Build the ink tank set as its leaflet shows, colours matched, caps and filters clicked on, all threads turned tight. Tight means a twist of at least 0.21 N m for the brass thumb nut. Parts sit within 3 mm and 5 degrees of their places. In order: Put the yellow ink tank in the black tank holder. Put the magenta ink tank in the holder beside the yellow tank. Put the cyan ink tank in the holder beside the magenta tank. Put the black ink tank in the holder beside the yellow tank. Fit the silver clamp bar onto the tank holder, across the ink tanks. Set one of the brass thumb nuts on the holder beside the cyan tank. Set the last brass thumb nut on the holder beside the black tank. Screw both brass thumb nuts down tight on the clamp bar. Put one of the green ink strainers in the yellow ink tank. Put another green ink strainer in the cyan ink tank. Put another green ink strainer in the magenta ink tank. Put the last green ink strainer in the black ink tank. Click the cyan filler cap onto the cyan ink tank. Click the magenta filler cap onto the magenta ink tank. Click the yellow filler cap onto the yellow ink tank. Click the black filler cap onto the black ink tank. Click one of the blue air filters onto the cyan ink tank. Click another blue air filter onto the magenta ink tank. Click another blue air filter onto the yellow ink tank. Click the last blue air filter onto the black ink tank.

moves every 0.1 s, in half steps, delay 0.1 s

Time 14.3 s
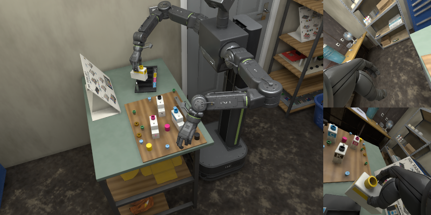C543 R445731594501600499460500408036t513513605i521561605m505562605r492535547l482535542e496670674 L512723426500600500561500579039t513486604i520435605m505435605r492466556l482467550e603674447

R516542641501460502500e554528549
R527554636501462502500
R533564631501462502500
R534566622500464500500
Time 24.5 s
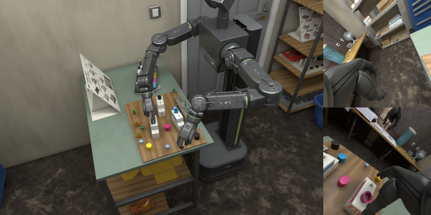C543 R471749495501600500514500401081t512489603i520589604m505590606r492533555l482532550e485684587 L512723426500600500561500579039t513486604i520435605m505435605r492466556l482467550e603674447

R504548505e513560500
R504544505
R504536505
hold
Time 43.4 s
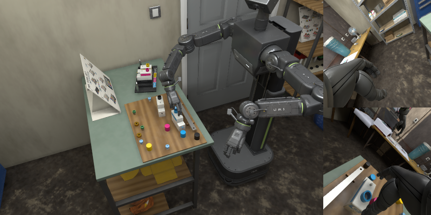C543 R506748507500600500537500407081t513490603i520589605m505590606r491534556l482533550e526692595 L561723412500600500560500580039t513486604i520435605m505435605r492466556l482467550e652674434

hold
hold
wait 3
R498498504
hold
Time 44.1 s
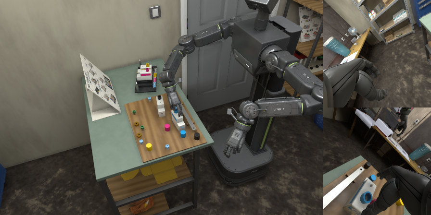C543 R506748507500600500538500408081t513490603i520589605m505590606r491534556l482533550e527693594 L561723412500600500560500580039t513486604i520435605m505435605r492466556l482467550e652674434

hold
hold
R503498503
hold
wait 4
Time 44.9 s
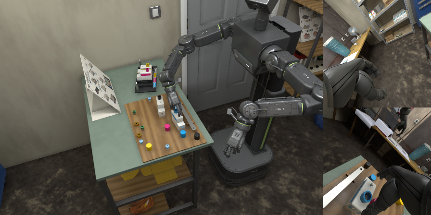C543 R506748507500600500538500408081t513490603i520589605m505590606r491534556l482533550e527693594 L561723412500600500560500580039t513486604i520435605m505435605r492466556l482467550e652674434

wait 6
R503516503
R504534505
R504546505500502500500
R504548505
R503542503
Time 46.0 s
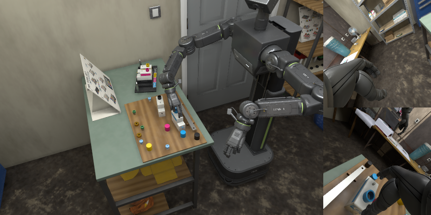C543 R506752507500600500538500407081t513490603i520589605m505590606r491534556l482533550e527695593 L561723412500600500560500580039t513486604i520435605m505435605r492466556l482467550e652674434

R503534503
R503522503
hold
hold
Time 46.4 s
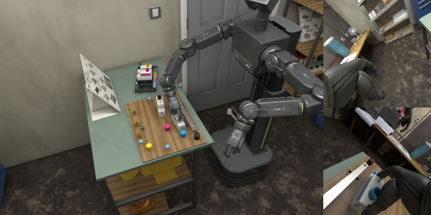C543 R506758507500600500537500407081t513490603i520589604m505590606r491534556l482533550e529699592 L561723412500600500560500580039t513486604i520435605m505435605r492466556l482467550e652674434

hold
hold
Rt500507502m500498500
Rt500510502m500495500
Rt500505501
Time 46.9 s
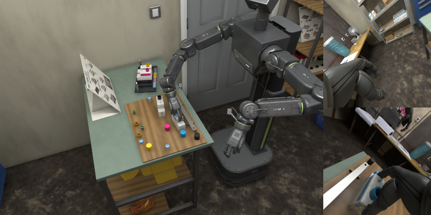C543 R506759507500600500537500407081t513492604i520589604m505588606r491534556l482533550e529699592 L561723412500600500560500580039t513486604i520435605m505435605r492466556l482467550e652674434

Rm500496499
Rt500514502i499493502m500495500r500500499l500500499
Rt501530502i499486504m500488501r500500497l501500498
Rt502544498i499479504m500481500
Ri499480504l501500498
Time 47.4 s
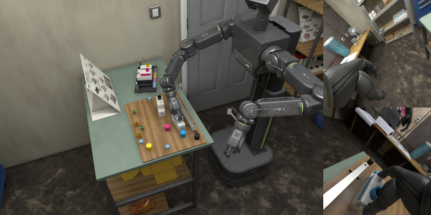C543 R506759507500600500537500407080t512494604i520588605m505586605r491534554l482533549e529699592 L561723412500600500560500580039t513486604i520435605m505435605r492466556l482467550e652674434

Rt502544496m500480499r500500498l501500498
Rt502543496i499480503r500500498
Rr500500498l500500498
hold
Ri499480504r500500498l500500498
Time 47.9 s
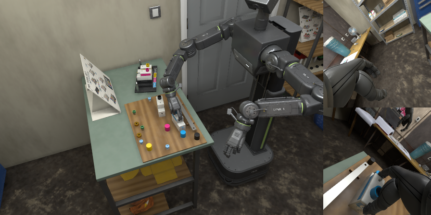C543 R506759507500600500537500407078t512496604i520587605m505586605r492533551l483533546e529699592 L561723412500600500560500580039t513486604i520435605m505435605r492466556l482467550e652674434

R503496503
R503480503
R501458504t503541497r500501498l500501499
R496424508500504500500e484456516
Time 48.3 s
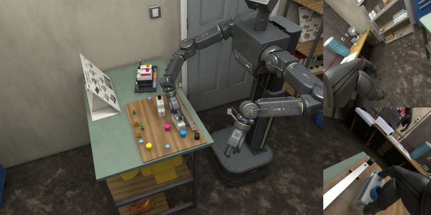C543 R506758507500600500537500407079t512496604i520589605m505586605r492533549l482533544e529699593 L561723412500600500560500580039t513486604i520435605m505435605r492466556l482467550e652674434

R494396518500508500500e480440532
R484378537500520500500e475428552
R474374556500530500500e479424575
R463388575500540500500
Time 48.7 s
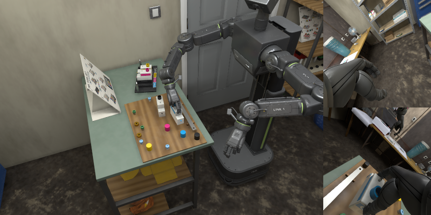C543 R505743510499600500532500405079t512496604i520588605m505586605r492534548l482534544e526691597 L561723412500600500560500580039t513486604i520435605m505435605r492466556l482467550e652674434

R456408588499548498500
R453434594499552498500
R452456595499554498500
R452476595502554499500
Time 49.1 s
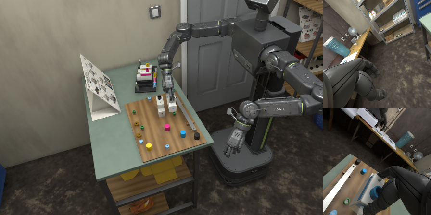C543 R498729523499600500507500400079t512496604i520588605m505586605r492534548l482534544e524681612 L561723413500600500560500580039t513486604i520435605m505435605r492466556l482467550e652674434

R453486594502554499500e511474579
R452492595502554499500e515476574
R452494595500554500500e516476570
R452496595500552500500
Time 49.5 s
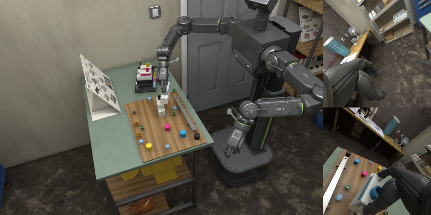C543 R490727537500600500479500402079t512496604i520588605m505586605r492534548l482534544e525677625 L561723412500600500560500580039t513486604i520435605m505435605r492466556l482467550e652674434

R452496595500552500500t504542497i499480504r500501499l500501499
R452496595500552500500
R452496595500554500500
R452496595500554500500
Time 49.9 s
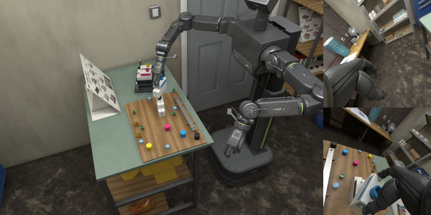C543 R482727551500600500452500412079t513496604i520588605m505586605r492535547l482535543e528675636 L561723413500600500560500580039t513486604i520435605m505435605r492466556l482467550e652674434

R452498595500554500500
R452498595500554500500e519490539
R450498593501554502500
R450496593501554502500
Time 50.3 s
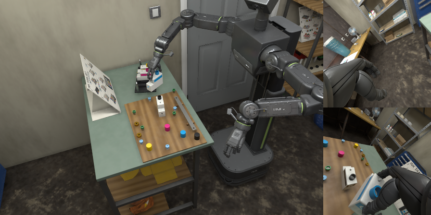C543 R475727565501600500429500429079t514495604i520588605m505585605r492535547l482535543e532674644 L561723413500600500560500580039t513486604i520435605m505435605r492466556l482467550e652674434

R452496595501554502500
R452496595500554500500t501542497i498481504r499501500
R452496595500554500500
R452496595500554500500
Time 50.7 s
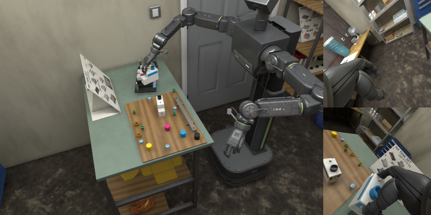C543 R467726579500600500412500452079t513495604i520588605m505585606r491536547l482535543e535673648 L561723413500600500560500580039t513486604i520435605m505435605r492466556l482467550e652674434

R452496592501554502500
R452498592501554502500e506496508
R452500592501554502500e503494503
R458524584501548502500
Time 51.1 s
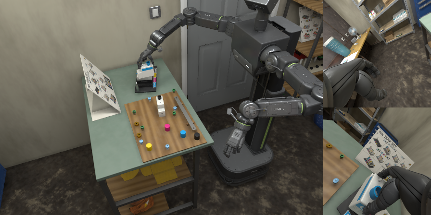C543 R459726594501600500402500479079t513495604i520588605m505585606r491536547l482535543e536673651 L561723413500600500560500580039t513486604i520435605m505435605r492466556l482467550e652674434

R465556571501540502500
R477590548501526502500
R488608526
R496608511
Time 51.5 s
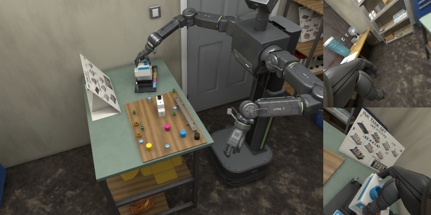C543 R453734604500600500400500500079t513495604i520588605m505585606r491536547l482535543e536675651 L561723413500600500560500580039t513486604i520435605m505435605r492466556l482467550e652674434

R503598503
R503568500
R504538502
hold
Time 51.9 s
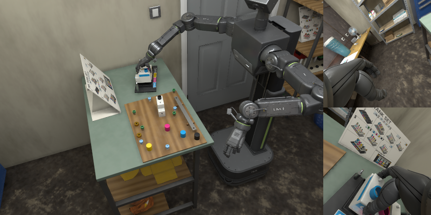C543 R453749605500600500400500501079t513495604i520588605m505585605r491536547l482535543e535682649 L561723413500600500560500580039t513486604i520435605m505435605r492466556l482467550e652674434

R503504500500500500500
hold
hold
hold
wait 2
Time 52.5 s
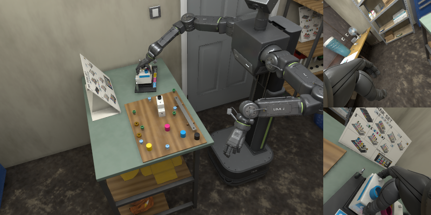C543 R453750605500600500400500501079t513495604i520588605m505585606r491536547l482535543e534682648 L561723413500600500560500580039t513486604i520435605m505435605r492466556l482467550e652674434

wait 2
R503500503494502502500
R502502506490502503500
R502508506490502503500e506502508
R504514505e501502502
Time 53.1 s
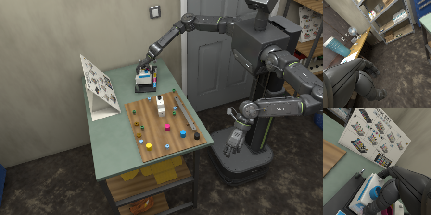C543 R453750605499600497400499502079t513495604i520588605m505585606r491536547l482535543e535683649 L561723413500600500560500580039t513486604i520435605m505435605r492466556l482467550e652674434

R504516502496500501500
R503516500
R501512502
R501510502t501542497i500482504m500479500
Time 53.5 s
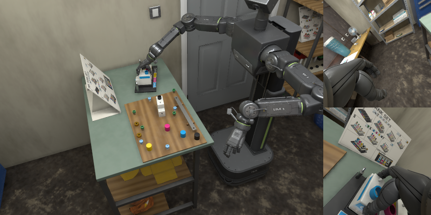C543 R453753605499600495400499502079t513495604i520588605m505585606r491536547l482535543e535683649 L561723413500600500560500580039t513486604i520435605m505435605r492466556l482467550e652674434

hold
hold
hold
hold
hold
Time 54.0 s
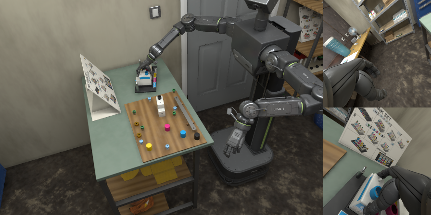C543 R453754605499600495400499502079t512496604i521588605m505586606r491536547l482535543e535684649 L561723413500600500560500580039t513486604i520435605m505435605r492466556l482467550e652674434

hold
R503498500
Rt503542497m499479499
hold
R503498500
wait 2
R503506500
R503512500
R503518500t504542497i498482504
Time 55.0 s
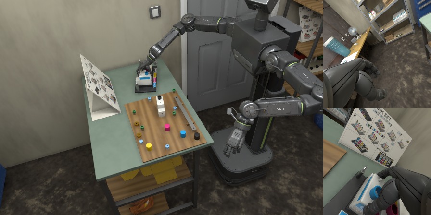C543 R453754605499600495400499502079t512496604i521588605m505585606r491536547l482535543e535684649 L561723413500600500560500580039t513486604i520435605m505435605r492466556l482467550e652674434

R501516502
R501512502
R501508502
hold
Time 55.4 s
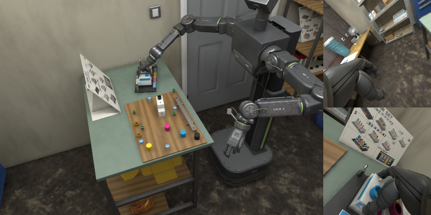C543 R453757605499600495400499502079t514496604i520588605m504585606r491536547l482535543e535685648 L561723413500600500560500580039t513486604i520435605m505435605r492466556l482467550e652674434

R503502500
Rt501542496
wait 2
Rt500532500i500486503m500484500
R501498502t500511501i500496501m500495500
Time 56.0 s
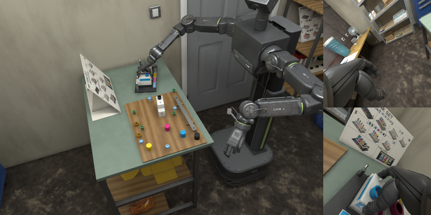C543 R453757605498600495400498502079t513496604i520588605m504585606r491536547l482535543e535686648 L561723413500600500560500580039t513486604i520435605m505435605r492466556l482467550e652674434

Rt501500500i500501500m500501500
Rt501500500i500502499m500502500
R503494500t501500501
R503488500t500500501i500501500m500501500
R503478500t500499500
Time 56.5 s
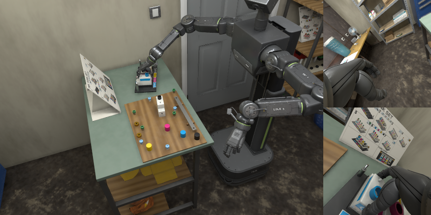C543 R453757605498600495400499502081t513492604i520589604m504587606r491536547l482535543e535685648 L561723413500600500560500580039t513486604i520435605m505435605r492466556l482467550e652674434

R503466500
R505444496500496500500
R507428489500492500500
R514432473500478500500t500498500m500501500r500500501l500500502
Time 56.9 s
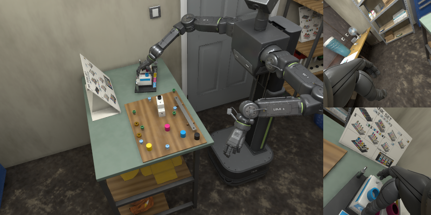C543 R453753604498600495400499501081t513491604i520590604m504588606r491536547l482535543e535684649 L561723413500600500560500580039t513486604i520435605m505435605r492466556l482467550e652674434

R520450455502466499500r500498505l500499502e503476503
R525472443502456499500i500499500m501501499r500499504l501498505e495482494
R527486436502450499500m501501499l500499503
R529496434500448500500r501499503l500500502
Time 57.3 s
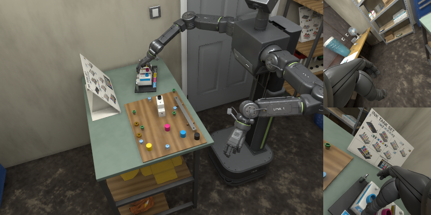C543 R456744599499600495401499487081t513489603i520589604m505589606r491534551l482534545e536680650 L561723413500600500560500580039t513486604i520435605m505435605r492466556l482467550e652674434

R530498433500448500500m500501500l500500501
R530498433501448502500t499500500r500499503l501500501
R530500433501448502500l501499503
R529500434501448502500
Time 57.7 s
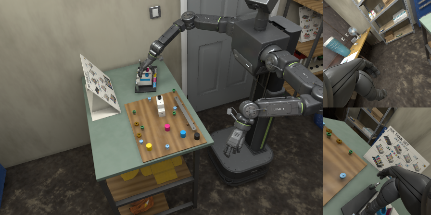C543 R460744589501600496408499461081t513489603i520589604m505590605r492533554l482533548e535680649 L561723413500600500560500580039t513486604i520435605m505435605r492466556l482467550e652674434

R530500433500448500500
R529500432500448500500
R530500433500448500500
R529500434500448500500
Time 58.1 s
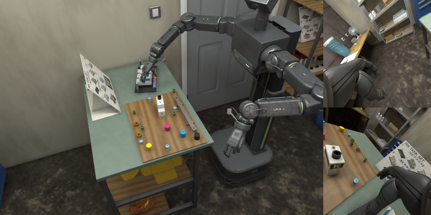C543 R464744578501600497422499437081t512489603i520589604m505590605r491533555l482532550e533681645 L561723413500600500560500580039t513486604i520435605m505435605r492466556l482467550e652674434

R529500434500448500500e485510463
R530500433500448500500
R530500433501448502500
R530500433501448502500
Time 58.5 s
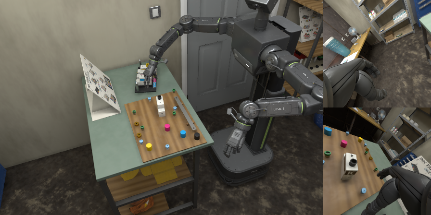C543 R468744568502600498443500418081t512489603i520589604m505590605r491533555l482532550e530683640 L561723413500600500560500580039t513486604i520435605m505435605r492466556l482467550e652674434

R530500433500448503500
R529498434498450501500
R530500433498450501500
R530500433498448501500
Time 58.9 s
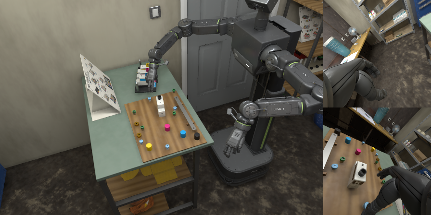C543 R473745557501600499467500406081t512489603i520589604m505590605r491533555l482532550e528685633 L561723413500600500560500580039t513486604i520435605m505435605r492466556l482467550e652674434

R530502433501448502500
R530500436501450502500
R528502440501452502500e490510428
R524512451498460501500e492510437
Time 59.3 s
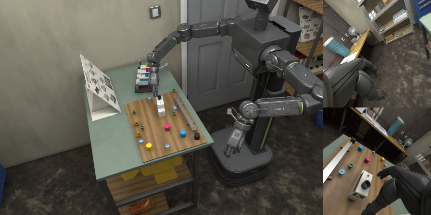C543 R477745547501600500494500400081t512489603i520589604m505590605r491533555l482532550e526689623 L561723413500600500560500580039t513486604i520435605m505435605r492466556l482467550e652673434

R518522462498470501500e496516446
R511522478498482501500
hold
hold
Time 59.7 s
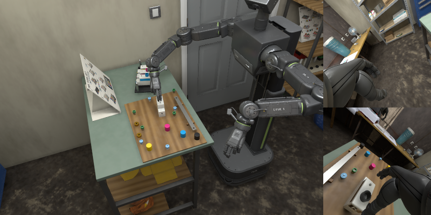C543 R480747540500600500512500401081t512489603i520589604m505590605r491533555l482532550e525690615 L561723412500600500560500580039t513486604i520435605m505435605r492466556l482467550e652674434

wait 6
R501498504
hold
hold
hold
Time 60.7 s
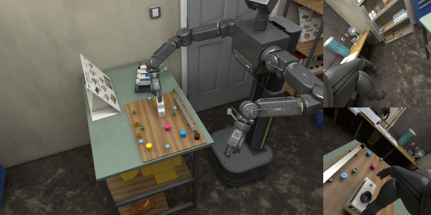C543 R480748539500600500514500401081t512489603i520589604m505590605r491533555l482532550e525691614 L561723412500600500560500580039t513486604i520435605m505435605r492466556l482467550e652674434

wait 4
R503516503
R505534503
R505546503
R505548503
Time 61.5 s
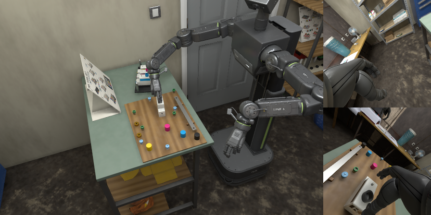C543 R480751540500600500514500401081t512489603i520589604m505590605r491533555l482532550e525692614 L561723412500600500560500580039t513486604i520435605m505435605r492466556l482467550e652674434

R503542503
R503536503
R503522503
R503512503
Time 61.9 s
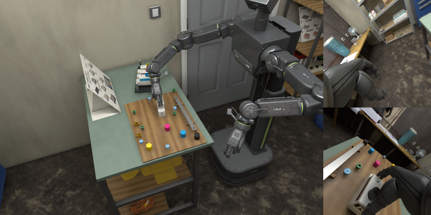C543 R480758540500600500514500401081t512489603i520589604m505590605r491533555l482532550e526696613 L561723412500600500560500580039t513486604i520435605m505435605r492466556l482467550e652674434

hold
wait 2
Rt500503501i500494501m500497500
Rt500505501i500491501m500495500
Rt500502501i500493501m500495500
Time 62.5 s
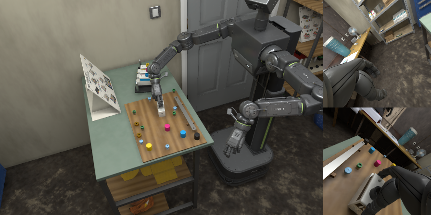C543 R480759540500600500514500401081t512489603i520587604m505589605r491533555l482532550e526697612 L561723412500600500560500580039t513486604i520435605m505435605r492466556l482467550e652674434

Rt501500500i500499501m500495500
Rm500495500
Rt500505501i500498500m500499500
Rt500520504i500489501m500494500r500501499l500501499
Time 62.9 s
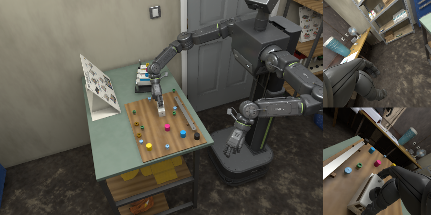C543 R480759540500600500514500401081t513488603i520585605m505584605r491533555l482532550e526697612 L561723412500600500560500580039t513486604i520435605m505435605r492466556l482467550e652674434

Rt500535503i499483501m500486500r500500498l500500498
Rt501545500i499477501m500479499r500500497
Rl501500498
Rr500500498l501501498
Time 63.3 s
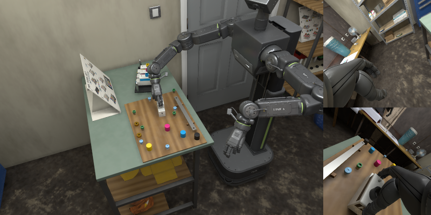C543 R480759540500600500514500401079t512493604i520584605m505584605r492534553l482533548e526697612 L561723412500600500560500580039t513486604i520435605m505435605r492466556l482467550e652674434

R501500502500500500500i498477501r500500498
Rr500500498l500500498
hold
Rr500500498l500500498
R503496503
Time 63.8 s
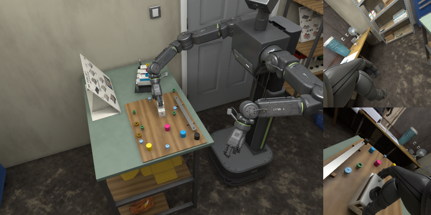C543 R480759540500600500514500401078t512493604i520584605m505584605r492533550l482533545e526697612 L561723412500600500560500580039t513486604i520435605m505435605r492466556l482467550e652674434

R503480503
R502456506500502500500t503542499r500501498l500501499
R497426521500508500500e493456535
R493406542500518500500
R486406571500530500500
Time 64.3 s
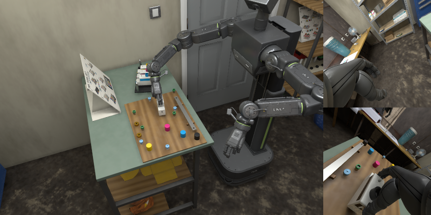C543 R480754540500600500513500401078t512493604i520584605m505584605r492534548l482534544e526694614 L561723412500600500560500580039t513486604i520435605m505435605r492466556l482467550e652674434

R480418595499540498500
R476432611499548498500
R474440618499552498500i499476501m499478498r500501499l500501499e526458603
R475442620499554498500e533460600
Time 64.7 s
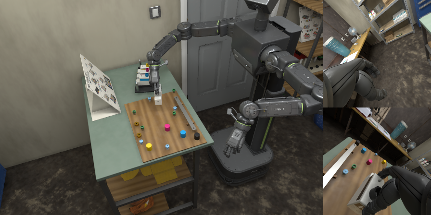C543 R477741552500600500494500400078t513493604i520584605m505584605r492534548l482534544e527686629 L561723413500600500560500580039t513486604i520435605m505435605r492466556l482467550e652674434

R475444620500554500500e534456591
R475444620500552500500
R475446620500552500500
R473452621500552500500t501541499r499501500
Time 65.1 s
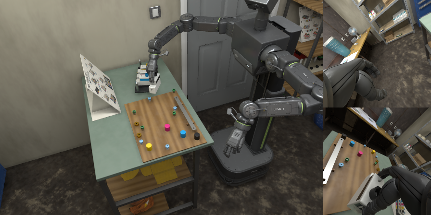C543 R473733570500600500466500406078t513493604i520584605m505584605r492535547l482535543e532680644 L561723413500600500560500580039t513486604i520435605m505435605r492466556l482467550e652674434

R473462621500554500500
R473476621500554500500
R475488620500554500500
R474494618500554500500e538492546
